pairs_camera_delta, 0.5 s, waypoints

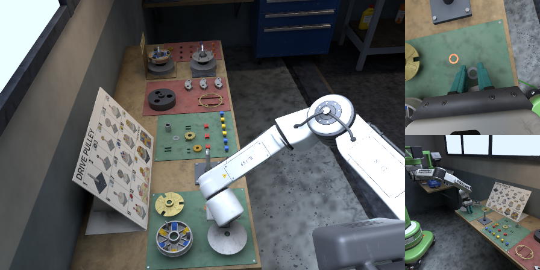R 60 247 1046, 1 29 96, 100 -6 1, 25. Base. Camera 914, -4 -73 -68

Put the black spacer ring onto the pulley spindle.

position x=-35 y=-194 z=+24 rotation rx=-0.2 ry=+0.1 rz=-0.1 grip=-8
